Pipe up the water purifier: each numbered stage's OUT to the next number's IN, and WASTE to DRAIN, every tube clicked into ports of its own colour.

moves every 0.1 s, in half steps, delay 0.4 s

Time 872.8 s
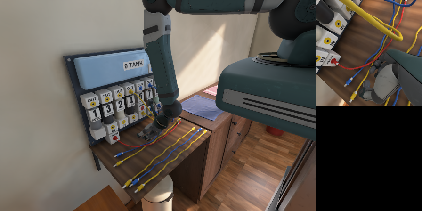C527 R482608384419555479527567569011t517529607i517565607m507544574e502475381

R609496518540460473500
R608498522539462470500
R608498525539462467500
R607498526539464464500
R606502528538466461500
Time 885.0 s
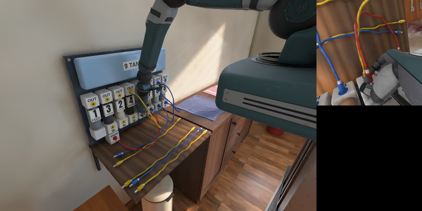C527 R477602444503571570466567434001t521536607i518558608m507545562e515468398

R493498509497500498500
R490498513t501528479i507472476
R488496516
R488496516
R486494517
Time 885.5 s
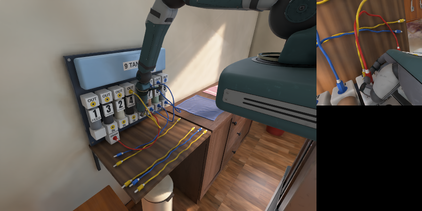C527 R477602444504572570466566433001t521536607i518558608m507545562e515469398

R484494520
R481494523502502501500t500526480
Rt501527479i507471478
hold
hold
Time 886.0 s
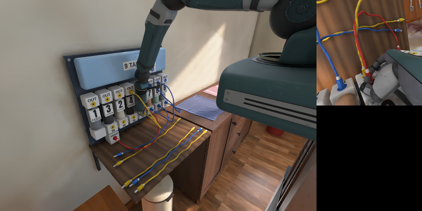C527 R475601446504572569467566433000t521537606i518559608m507545562e515470398

R494498508t499514491i503482491
R501500498500500500500t499499500i500499500
Rt500497500i500501500
R500502500t500496500i499504500
Rt499493500i499505499m500499503
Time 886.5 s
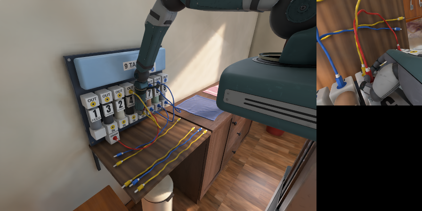C527 R475601447504572569467566433000t523538606i518560608m507545562e515470398

R500496497t496492500i499505499m500499507
R497476485500496500500t495493500i500502499m500498507
R499456469t494495501i500499500m500500506
R528450456502506507500m500500505
R564456449504520514500t499501500
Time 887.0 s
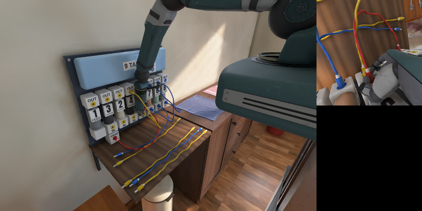C527 R475601446504572569466566433007t522532606i518565608m507544564e515470398

R592476448506530518500t501502500m500500503
R602494449505536519500
R603504444504538521500
R601506440503538522500t500501500
R598506432501540524500
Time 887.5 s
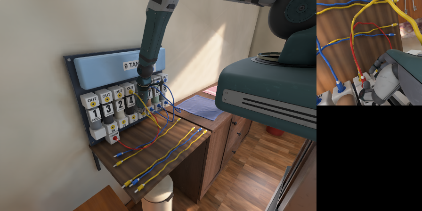C527 R483591436505570571457565438012t517527606i517565608m507543573e519453394

R589496430498542524500
R564464446493548525500
R536428465486556527500
R510404485482558526500
R488394496479556527500
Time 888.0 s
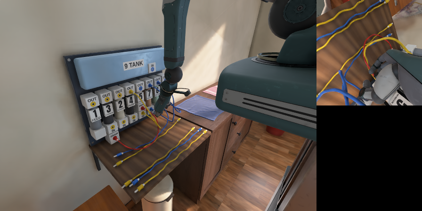C527 R510592419515571569426554461010t517529606i517565608m507543574e523449395

R463402491478554528500
R445422476476550530500
R425462456477544533500
R411504442476538537500
R408538442476536540500
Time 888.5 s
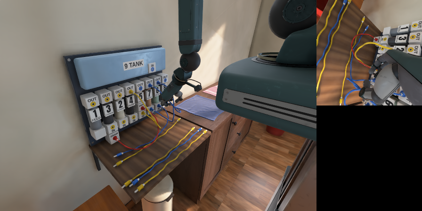C527 R515571411526585547405530499010t517529606i517565608m507543574e535426383

R413558449476536540500
R426580461474536536500
R436598475474536533500
R442608482471536530500
R446612485470536528500
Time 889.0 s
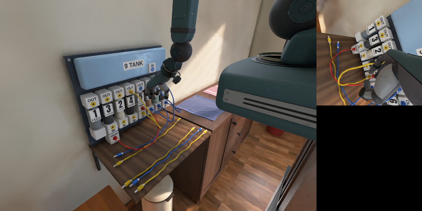C527 R496567400511597521404505529010t517529606i517565608m507543574e529427376

R447612486470536528500
R450612486470534528500
R452612487469534526500
R453610488469532526500
R459600490471528523500
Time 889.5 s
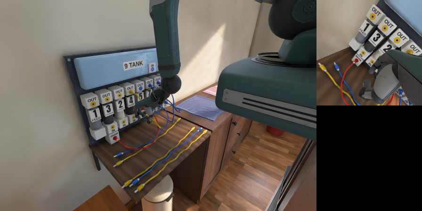C527 R477595392484598494423491563010t517529606i517565608m507543574e506462381

R466584491477524520500
R475562496483518515500
R484542498488512508500
R493522499493506505500
hold
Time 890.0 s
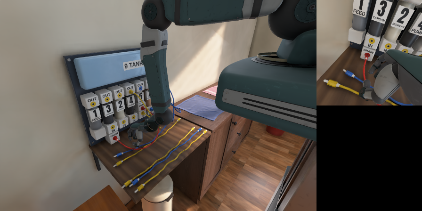C527 R463622388458588476445497584010t517529606i517565608m507543574e500493379

hold
hold
hold
R480500499500498500500
R461502497500496500500
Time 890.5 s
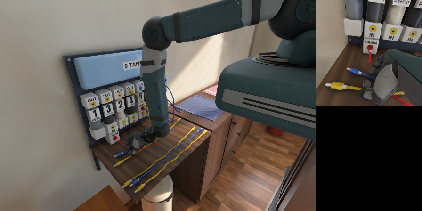C527 R460629387451583473452500588010t517529606i517565608m507543574e500500378

R451508497500494500500
R453514498500494500500
R464520497
R477522500500498500500
R489520501i500502500
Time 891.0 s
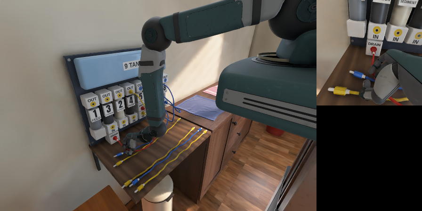C527 R453630387452583472450500586010t517529606i518564608m507543574e499500376

R493514502
R497510500
hold
Ri499502501
Rm499501500
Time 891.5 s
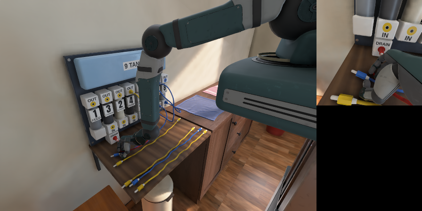C527 R448634387452583472448500586010t517529606i518564607m507543574e500505375

Rt500505500i500497501
Ri500496501
hold
Ri500495500
R498506493t500499500i500495500
Rt500496500i501495500
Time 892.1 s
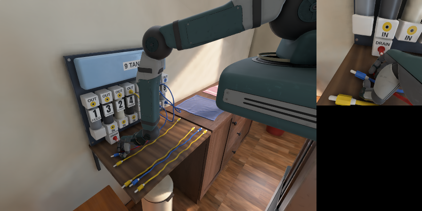C527 R448635387452583472448499586008t517531606i518564608m506544574e500506375

Ri501494499
Ri501494499
Rt501500500i500498499
Rt500503499i500497498m500500499
Rt500503500i500499499m501500500
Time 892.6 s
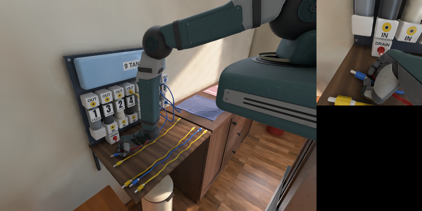C527 R448634388452583472449499586006t517531606i518560609m506544574e500506375

Rt500505500i500499500
Rt500501500i500499500m500500501
Rt501502499i501496498m500500499
Rt500503498i501494497m500500497
hold
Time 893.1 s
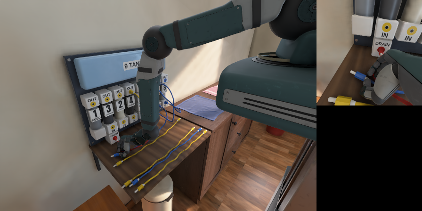C527 R448634388452583472449499586004t518532606i518559608m506544574e500506375

Rt500503498i501495498m500500497
Rt501504498i501495498m500500497
Rt501504499m500500497
Rm500500497
Rt500503499i500495499m500500497
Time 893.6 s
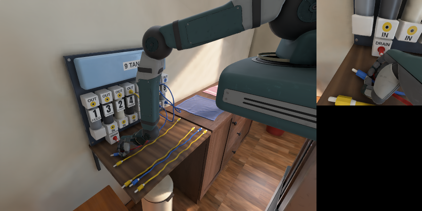C527 R448635388452583472448499586000t518535605i519557607m507544571e500506375

R499504494496504505500m500500497
R499506494494508511500m500500497
R499506494491512518500t501504498m500500497
R501506496486516524500t501505498m500501498
R501506496486516524500i501495498
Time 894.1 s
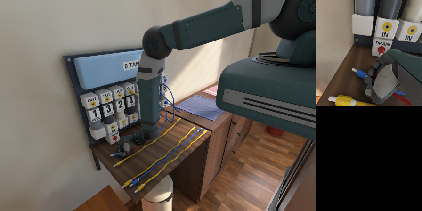C527 R448635388452583472449499586000t518536605i519555606m507544567e500506375

R502506497487514523500
R502504497492508514500
hold
hold
hold
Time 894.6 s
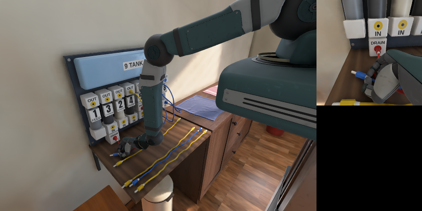C527 R447634387434569471460499591000t518536605i519555607m507545563e501514374

Rt500502499i500498499m500499502
Rt500497500i499504500m500499507
Rt500493501i499509500m499500508
Rt500492502i499510501m499501508
Rt500495501i499509501m499501509
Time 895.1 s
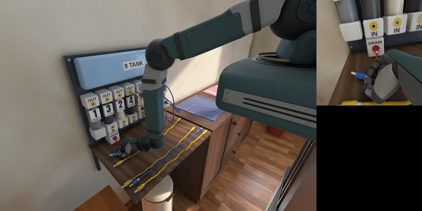C527 R447634387430566471462500592000t518536606i519555607m507545563e502514374

R497506500499500502500i499508501m500501510
Ri499506501m500501511
Rm499502510
Ri499504501m499503510
hold
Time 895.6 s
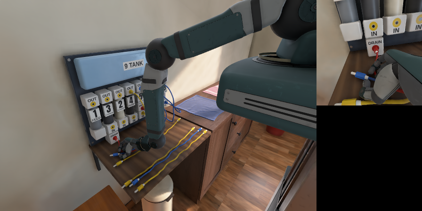C527 R448634387431566472462500592009t518529607i518564607m506543570e502514374

Ri499502501m499504509
hold
hold
Ri499501500
hold
Ri499500500m500503506
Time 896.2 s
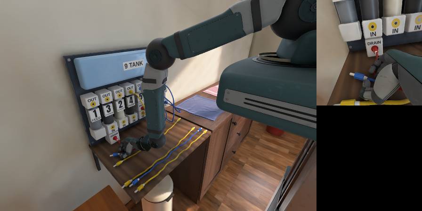C527 R448634387430566472462499593011t518529607i517567608m506543575e502514375

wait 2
R508488496501498496500i499500500m499503505
R524470499506496487500
R544470499510492477500i500499500
R560478499512488472500m500500499
R554488500510490475500m500499497
R537496501507492482500
R519500502m500499498
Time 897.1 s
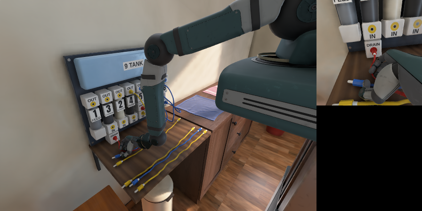C527 R451630388436571473460499592012t518529607i517566608m506546580e500506377

Rm500499498
hold
R500500500500500500500m500499498
R497500498501498498500
R483500492505490494500
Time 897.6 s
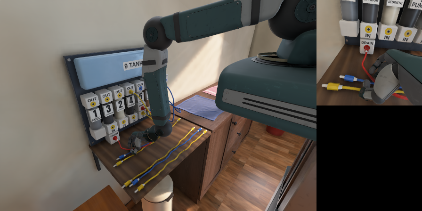C527 R462629388450583474454500589011t518529607i517565608m506545577e501499380

R466500485508480486500
R457504481511476483500
R455510479511476483500
R468518482507482488500
R482522491505488494500
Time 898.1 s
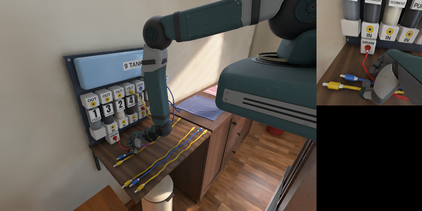C527 R460629387454585474450499586011t518529607i517565608m506543575e500498378

R489516501502494497500
R488506508501500498500
R490502513
R492504514500502500500
R490506513
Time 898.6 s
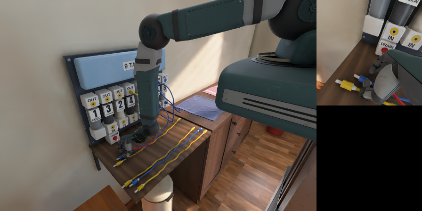C527 R452633383468591474436500577011t518529607i517565608m506543575e498499374

R490508513500502500500
R493508509
hold
R499502502m500501501
hold
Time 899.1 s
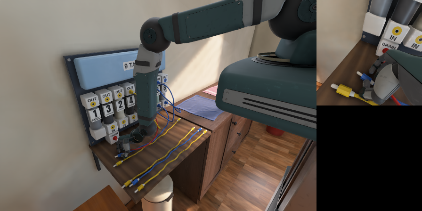C527 R449634386468591474437500578011t518529607i517565608m506543574e499501375

Rm500502501
hold
Rt500506500i501495500
Rm500501501
Ri501495500m500500501
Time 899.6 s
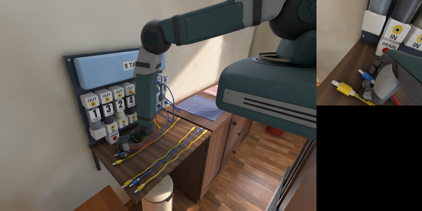C527 R449635387468591474437500578011t518528607i517565608m506543574e499502375

Ri500495500
Rt499498499i500499499
Rt499501498i500496498m500501500
Rt500505497i501494497m500500497
hold
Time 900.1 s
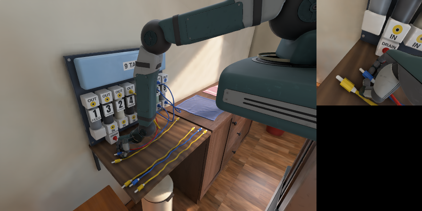C527 R449635387468591474437500578005t518532607i518561608m506543573e499502375

Rt500506498i501494498m500500497
Rm500500497
R500502500499502502500m500500497
R501502498496506505500t500506497i501494497m500500497
R500502497493510512500
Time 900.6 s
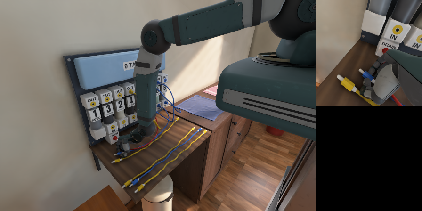C527 R449635388468591474437500578003t518532606i518558607m506543571e499502375

R501502496488518521500m500500497
R502504497485524529500
R501504498482524532500
R503506500479524532500i501493497m500501498
R504506498481522531500
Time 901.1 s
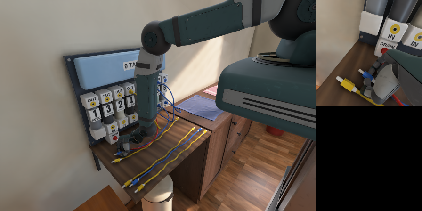C527 R448635388461588474442499581002t518533606i518558608m506543567e499504375

R504504498484516526500
R503504500490510515500m500501499
hold
hold
hold
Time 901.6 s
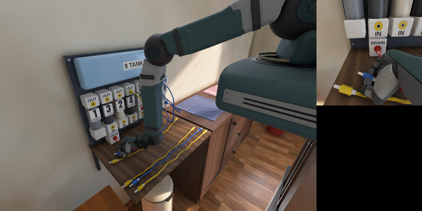C527 R447634387434569472459499591002t517534606i518558608m506544564e501513374

hold
hold
Rt501508497i502490495m501500500
R504504498t502517491i504482489m500500502
R513496500497502500500t504527482i506475479
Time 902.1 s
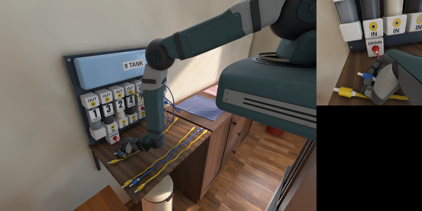C527 R447634387430566472462499592003t518534606i518558608m506545563e502514374

R524486502497504500500t504529479i507473476m500500501
R541476500499504502500m501500499
R558470498499506502500t505529479i507472476
R579468497499508502500t505527481i507474479m500500498
R597470493500508500500t505529478i507472476
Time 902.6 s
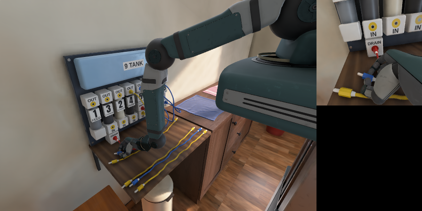C527 R449633388430566472463500593002t517534606i518558609m506545565e502512375

R606474489500510500500
R607476488500510500500
R601468483498510499500
R589456479495508496500
R550434473493502492500
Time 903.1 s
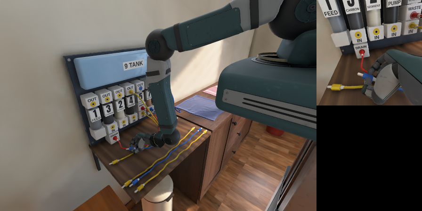C527 R469626387428566476468500595002t517535606i518558609m506545563e503507381

R508416468492494488500
R469412468491488485500
R444416471491486485500
R433418475490486484500
R433418478490488484500
